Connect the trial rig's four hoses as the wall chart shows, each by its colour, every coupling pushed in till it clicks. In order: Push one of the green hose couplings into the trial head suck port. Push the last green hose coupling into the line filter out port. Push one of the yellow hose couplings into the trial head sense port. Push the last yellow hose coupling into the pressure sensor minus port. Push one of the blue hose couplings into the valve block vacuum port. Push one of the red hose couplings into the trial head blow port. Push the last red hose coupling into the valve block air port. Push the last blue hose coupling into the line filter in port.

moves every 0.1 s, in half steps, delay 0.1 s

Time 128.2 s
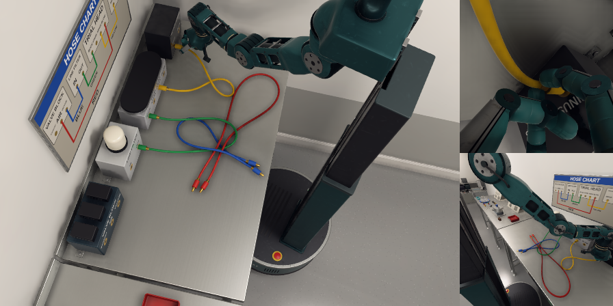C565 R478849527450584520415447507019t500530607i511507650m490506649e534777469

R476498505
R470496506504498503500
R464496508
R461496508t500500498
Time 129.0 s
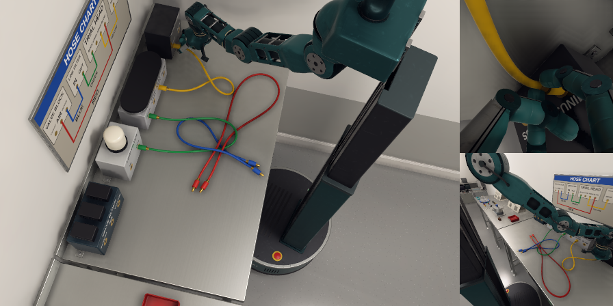C565 R476849527450584520415448507019t500530605i511507649m490506648e531773471

R488498503
R496498502
R504498498501500502500
R505498497
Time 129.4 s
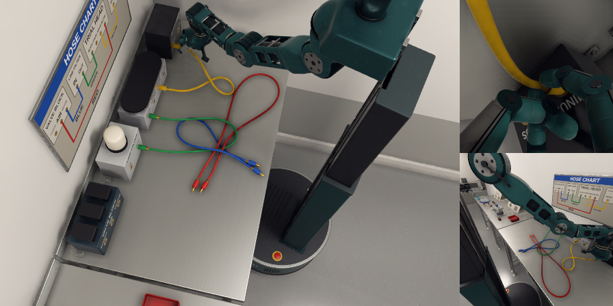C565 R476849527449584520415447506019t500530606i511507649m490506648e533776469

R507498497t500499498
R508500498t500499499
hold
Rt500500501
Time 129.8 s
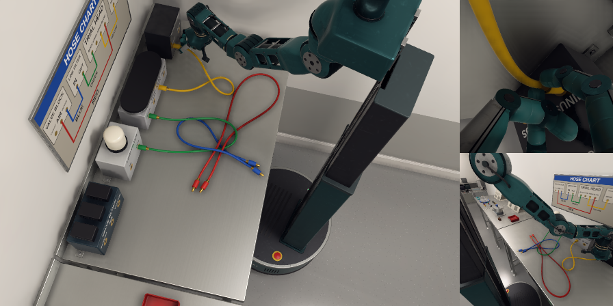C565 R476848527448583520416447505019t500529605i512507650m490506649e534778468

R508500498
Rt500501501
hold
R508500498i504502499m500500497
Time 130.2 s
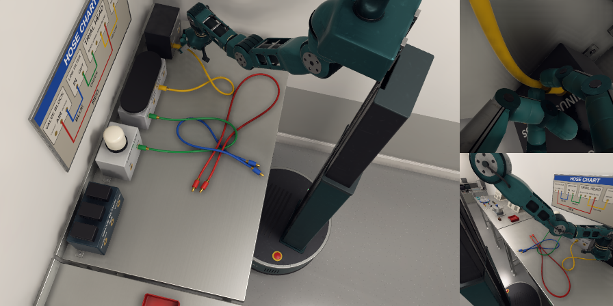C565 R476848527448583520416446505020t500529606i512507650m490506649e535778468

R507500497t500500499i508505499m492505499
Rt500499498i508505498
Ri509505499m492505499
Ri504502502m492504503
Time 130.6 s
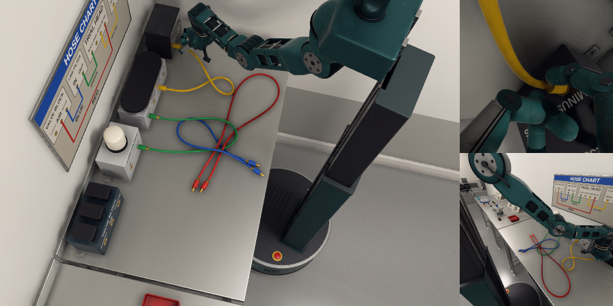C565 R477848527449583520416447506029t500529605i519511648m484509647e535778468

R498502501i500500503m497502504
Rt500500501i497498503m500500504
Rt500501502i497498502m502499503
hold
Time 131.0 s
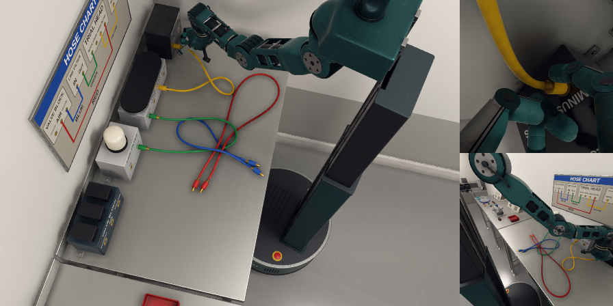C565 R477849527449584520416447506033t500529605i520512651m480512651e535778468

hold
hold
R505474493
R515452484500496500500
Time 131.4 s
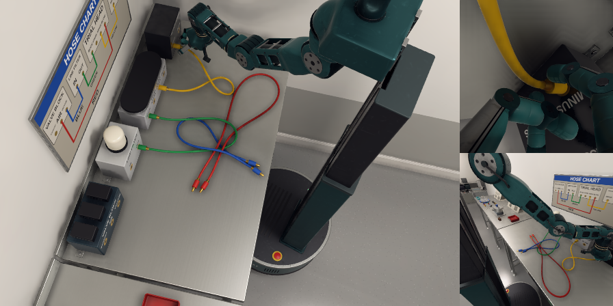C565 R477848527449583520416447506032t500530606i519511652m481511652e535778468

R532452456498480501500
R552466424498464501500
R563480401496450502500
R564486394496440502500
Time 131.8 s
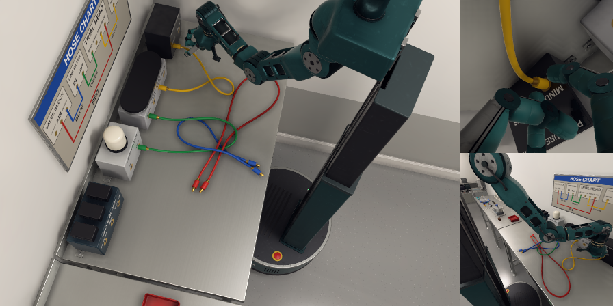C565 R485839516446583511416446492032t500530606i519511652m481511652e543787460

R560492395496434500500
R554498401496432500500
R547500409496432500500
R545500414495434498500
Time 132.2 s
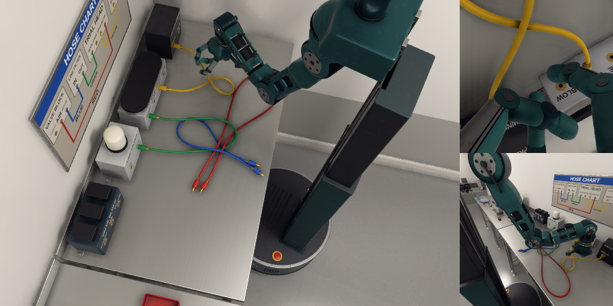C565 R497838494447583483428445457032t500530606i519511652m481511652e554797448

R542500417496434497500
R538500417496434497500
R536502418496434497500
R536502418496434497500
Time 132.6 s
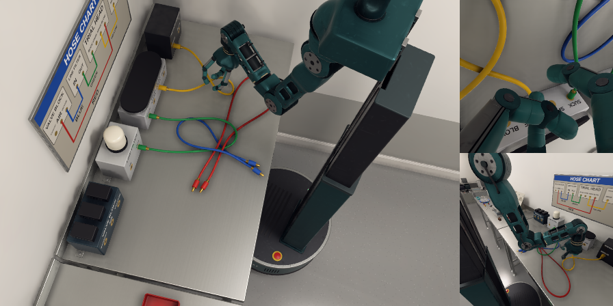C565 R506838476462583460455445430032t500530606i519511652m481511652e560800440

R536502418496434497500
R533502417496434497500
R533504417496434497500
R536504414496434497500
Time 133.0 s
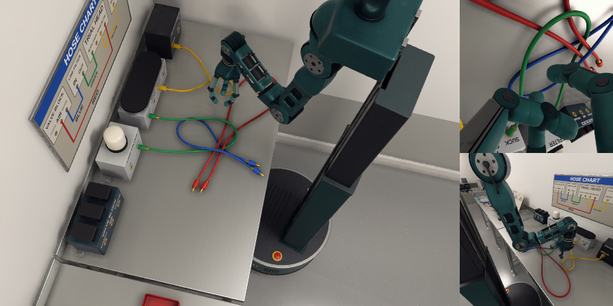C565 R515838459487583446490445417032t500530606i519511652m481511652e565802433

R536506409498434496500
R536506405498434496500
R539508401498436496500
R541510396499436498500
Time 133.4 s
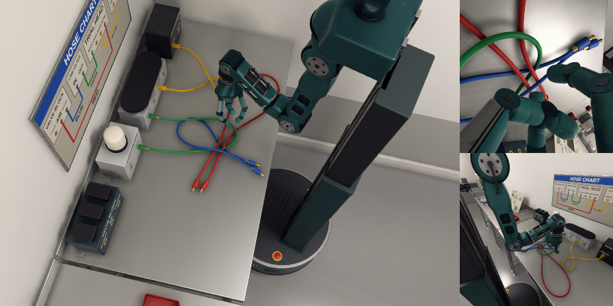C565 R523839440516583446528444422032t500530606i519511652m481511652e571803425

R545514387501436497500
R548516383500438496500
R544520394498450496500
R533522413497464499500
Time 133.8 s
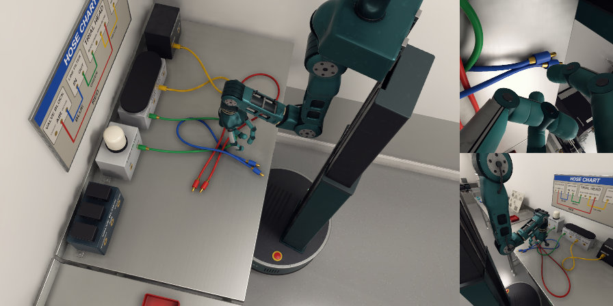C565 R534842417540582460558443442032t500530606i519511652m481511652e582803421

R524526439498476501500
R516526464498486501500
R506516484
R501506493497500499500
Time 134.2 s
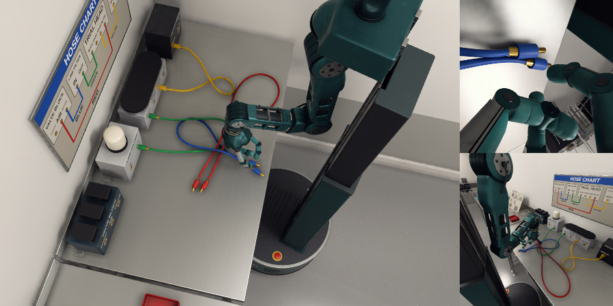C565 R539847406546582467567443452032t500530606i519511652m481511652e588803424

hold
hold
hold
hold
R503502496
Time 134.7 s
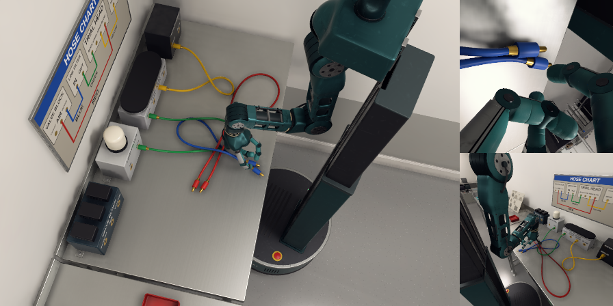C565 R539847406547582466566442452032t500530606i519511652m481511652e588803424

R506506490499502498500
R513514485497502495500
R515518484495502494500
R514524487495502494500
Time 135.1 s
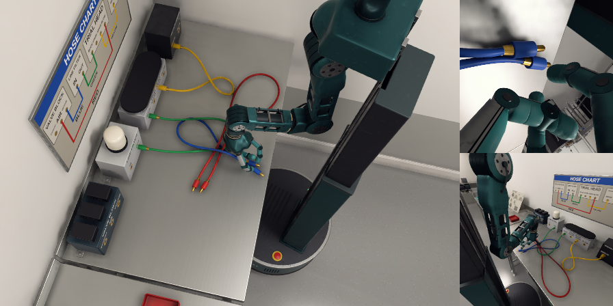C565 R541849404548580465565440452032t500530606i519511652m481511652e589803424

R513528489495504494500
R507532492
R501530493498502496500
R490520485
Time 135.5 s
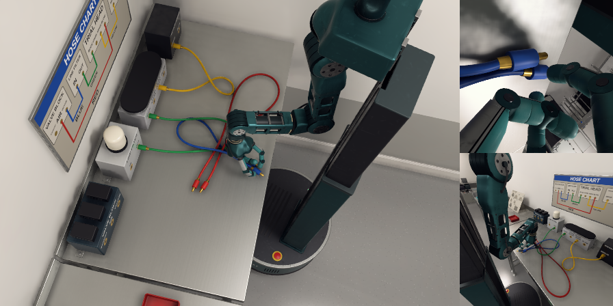C565 R543855401550577461561437453032t500530606i519511652m481511652e590802424

R482508476
R478500473
R478498473
R482496476
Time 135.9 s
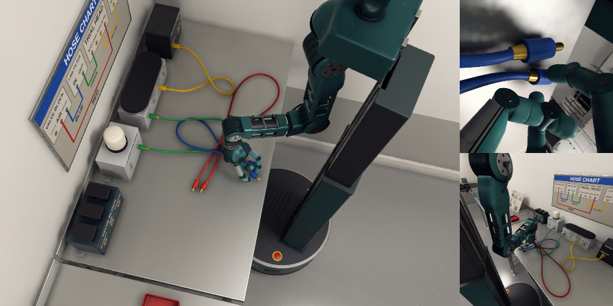C565 R540857397551577461561436453032t500530606i519511652m481511652e586803425

R486490480
R491480491
R495472504
R496470515
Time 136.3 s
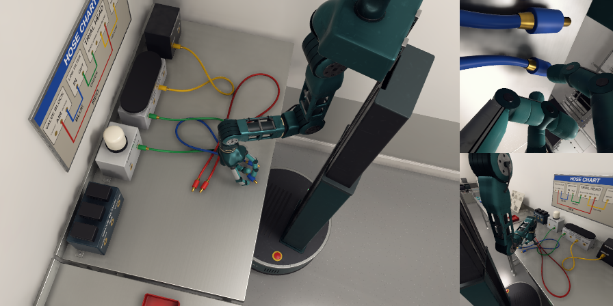C565 R537854394551577461561436453032t500530606i519511652m481511652e582803424

R496472520
R494478520
R495484518
R496490515
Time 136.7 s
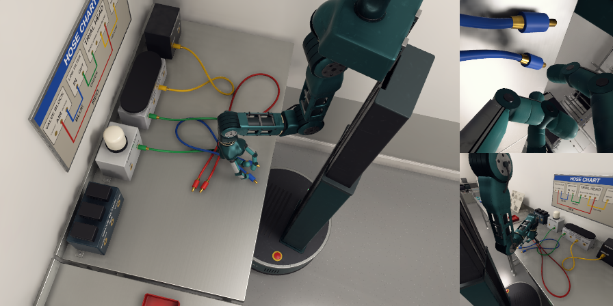C565 R536849397551577461561436453032t500530606i519511652m481511652e582803424

R496494511
hold
hold
hold
hold
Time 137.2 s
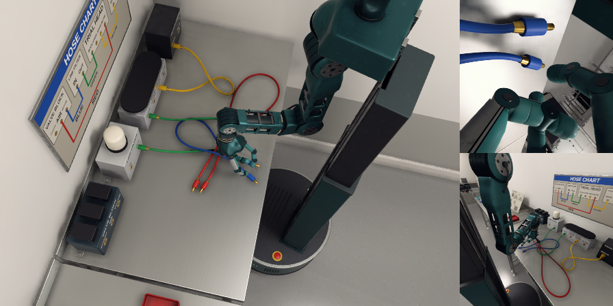C565 R535848399551577461561436453032t500530606i519511652m481511652e581803423

R501510502502508504500
R501522502505516506500
R504530503509520509500
R505534502509520509500
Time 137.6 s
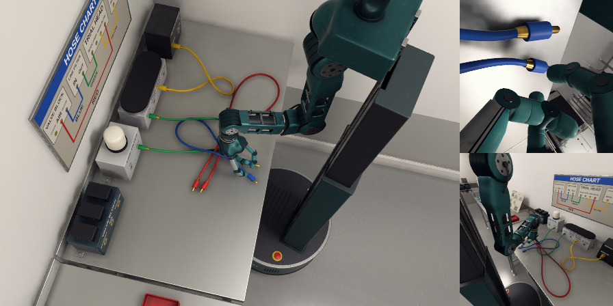C565 R535851399546579459559439447032t500530606i519511652m481511652e583803424

R503534501505514506500
R500532500
R500524500
R500516500
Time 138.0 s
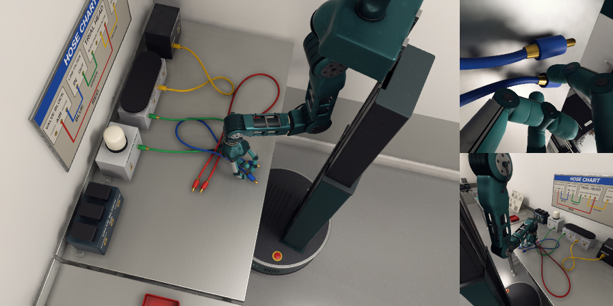C565 R536857400540582459557443441032t500530606i519511652m481511652e587803425

hold
hold
hold
Ri487492496m512493497
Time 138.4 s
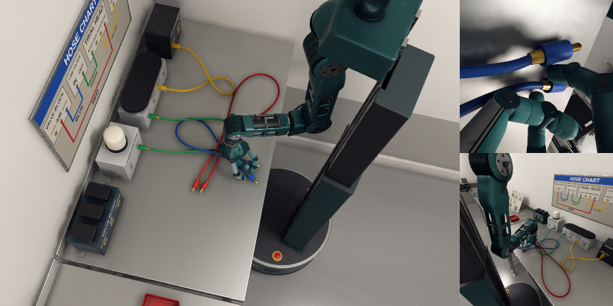C565 R536859400540582459557443441032t500530606i519511652m481511652e588803425

Ri482490490m518490490
Ri482490490m518490490
Ri483490488m517490488
Ri483490488m517490488
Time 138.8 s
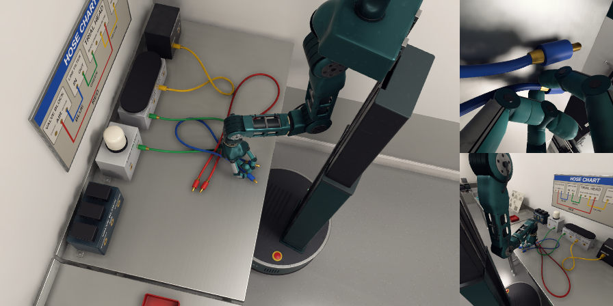C565 R536859400540582459557443441020t500530606i511506649m489507649e588803425

hold
hold
Rt500499499
Rt500499498
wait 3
R496474495500502504500
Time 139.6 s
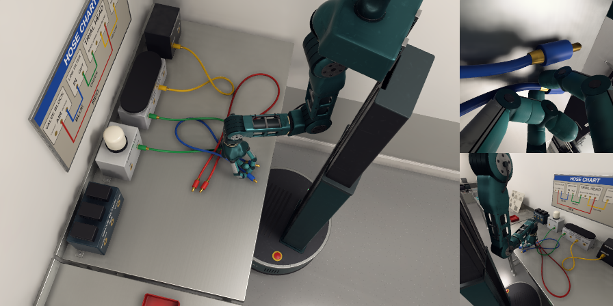C565 R536859400540582459557443441019t500529604i510506649m489506649e588803425

R489446487498506510500
R474430473494522512500
R460430459492542511500
R447438450489556510500
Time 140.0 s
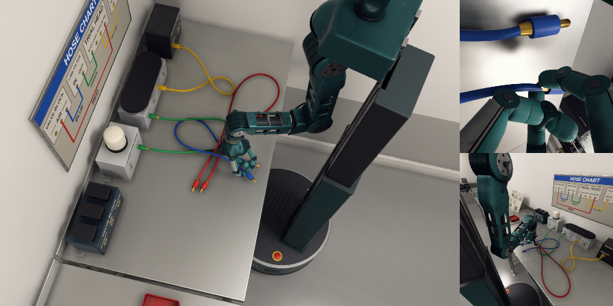C565 R533850397532583455556445438019t500529604i510506649m489506649e588803425

R443450450488562508500
R442460453487564504500
R443466456485566501500
R445472460484566499500
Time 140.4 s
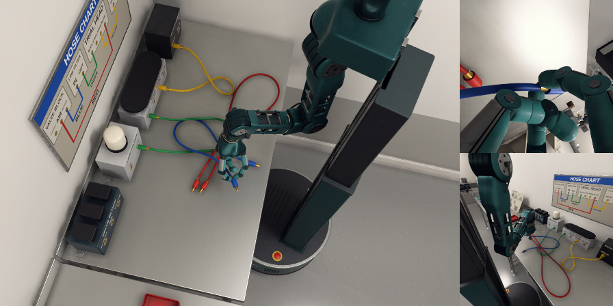C565 R521839386504580441529442424019t500529604i510506649m489506649e584803425

R446478462485564496500
R444484463484564494500
R444488463484564494500
R443490465484564494500
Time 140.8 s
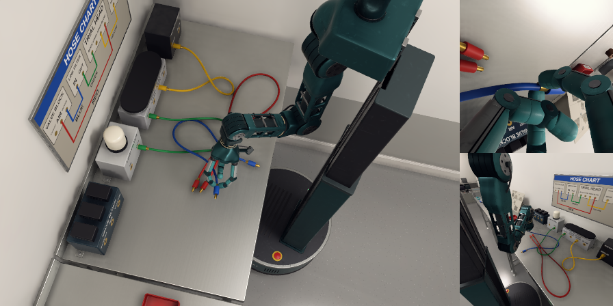C565 R509834378477574437492434425019t500529604i510506649m489506649e578804423

R441492466484564494500
R439494470484566494500
R437498471485566492500
R435502471485564492500
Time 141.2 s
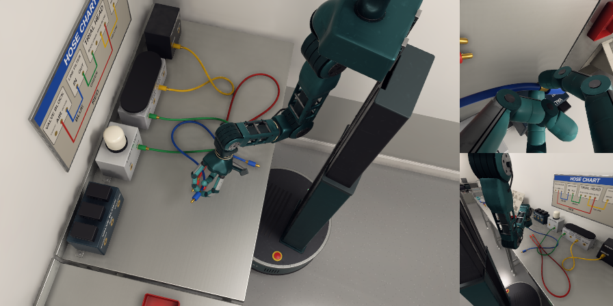C565 R496832370452569446458428445019t500529604i510506649m489506649e571803420

R431504473488564493500
R427508478491566491500
R421512483492566488500
R416520492494564487500
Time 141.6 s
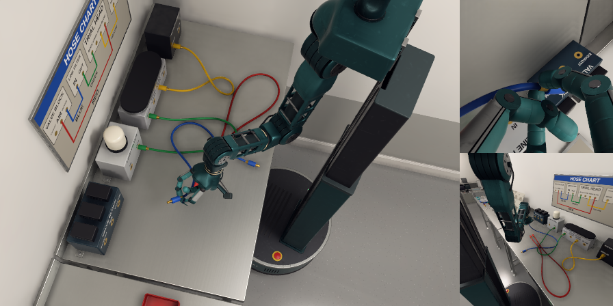C565 R481833365435568466435427477019t500529604i510506648m489506649e561802413

R414526497498562487500
R419530506501556488500
R430530512504546489500
R447526514504532489500
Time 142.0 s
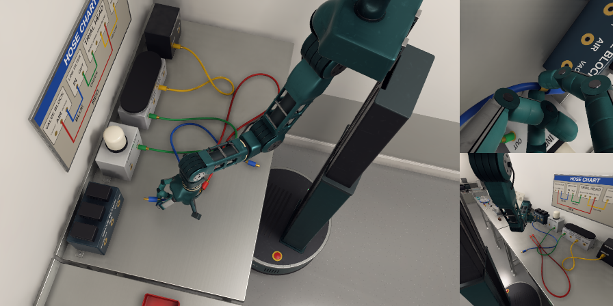C565 R464839365433574495426433509019t500529604i510506648m489506649e545796404

R461520512503522492500
R479512508
hold
hold
